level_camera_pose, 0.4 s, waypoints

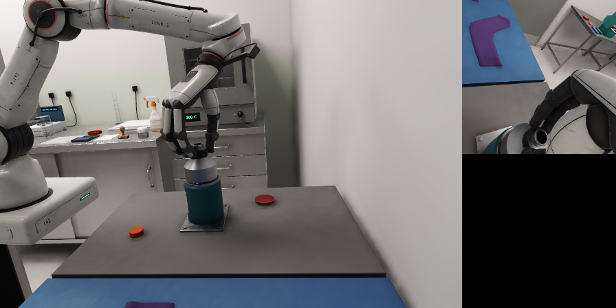R -93 181 696, 2 100 1, -79 2 -61, 32, tips 22 36 177, 30 89 177, 6 91 177, -17 87 173, -39 90 155. Base. Camera 370, -2 28 96, 100 8 0
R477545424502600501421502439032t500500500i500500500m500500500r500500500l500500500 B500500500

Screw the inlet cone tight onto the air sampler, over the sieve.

R476546424502600501401502517017t498525493i499492498m500495498
